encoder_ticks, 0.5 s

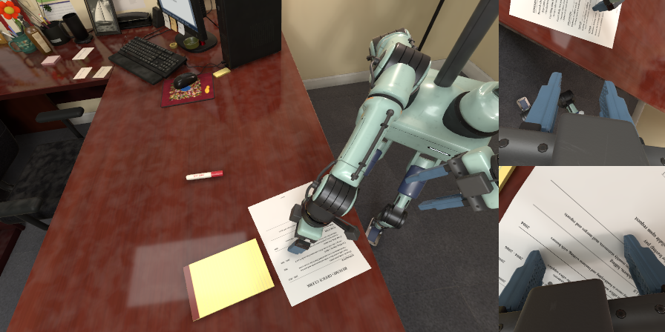R joints -31 63 -43 55 2 60 78, 523 -121 16, 9 -23 -97, -93 -36 0, 94. L joints -13 11 -4 104 19 47 -30, 372 60 194, 15 -58 -80, -42 -77 48, 47. Torso joints 246. Camera 761 -17 654, -42 -43 -80, -62 78 -10
1690,2760,1558,2675,2075,2736,2936,94,1904,2173,2007,3228,2267,2587,1706,47,246

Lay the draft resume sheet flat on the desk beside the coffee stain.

1696,2775,1557,2633,2080,2768,2955,94,1904,2174,2007,3226,2268,2588,1706,47,246
